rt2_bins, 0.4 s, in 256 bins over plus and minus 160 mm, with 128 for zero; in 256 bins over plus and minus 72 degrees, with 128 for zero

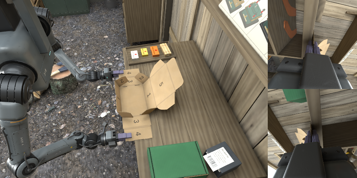R 426 -237 2, 100 0 0, 0 -1 -100, 6. L 425 259 3, 100 0 0, 0 -2 100, 6. Base. Camera 434 -738 989, 4 65 -76, 99 -12 -5

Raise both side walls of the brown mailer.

0 129 133 148 75 128 128 254 128 122 149 181 129 128 254 128 128 128
